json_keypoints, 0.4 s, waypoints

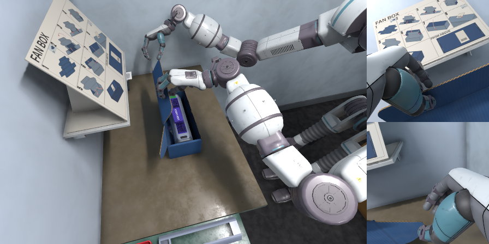R 893 -455 261, 18 69 -71, 97 -26 -1, 34, tips 21 31 153, 30 85 155, 6 85 155. L 849 -101 320, 59 -17 -79, -81 -8 -59, 10, tips 22 -46 153, 30 -86 155, 6 -66 155. Base. Camera 840 462 846, -6 -61 -79, -99 13 -3
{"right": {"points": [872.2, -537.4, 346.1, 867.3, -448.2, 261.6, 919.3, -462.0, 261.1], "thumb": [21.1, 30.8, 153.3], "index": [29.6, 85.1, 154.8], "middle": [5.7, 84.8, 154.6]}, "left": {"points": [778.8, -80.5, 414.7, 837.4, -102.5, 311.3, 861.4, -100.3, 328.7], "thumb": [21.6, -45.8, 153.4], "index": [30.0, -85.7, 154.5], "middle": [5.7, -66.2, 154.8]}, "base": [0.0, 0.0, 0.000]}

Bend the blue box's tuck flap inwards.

{"right": {"points": [872.3, -537.5, 346.0, 867.3, -448.3, 261.4, 919.6, -462.1, 261.0], "thumb": [21.1, 30.3, 153.7], "index": [29.6, 85.2, 155.3], "middle": [5.7, 85.0, 154.7]}, "left": {"points": [780.4, -82.2, 414.6, 843.0, -103.8, 314.0, 859.1, -102.3, 325.8], "thumb": [25.7, -79.4, 137.6], "index": [29.8, -60.7, 146.9], "middle": [7.1, -50.1, 146.0]}, "base": [-0.1, 0.1, 0.000]}
